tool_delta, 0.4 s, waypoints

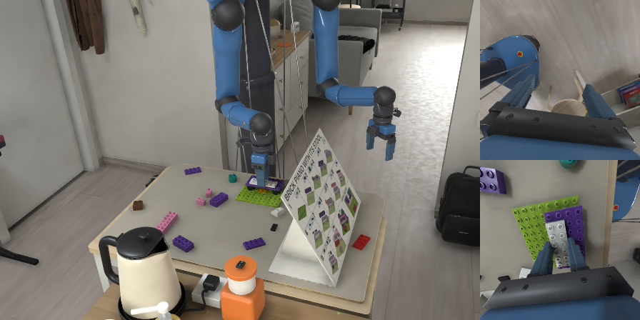R 34 880 1413, 0 100 0, 37 0 93, 31. L 483 867 1560, 0 100 0, 45 0 -89, 94. Base. Camera 938, -3 49 87, 100 6 0

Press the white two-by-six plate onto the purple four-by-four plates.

R500500500500500500515 L500500500 B500500500
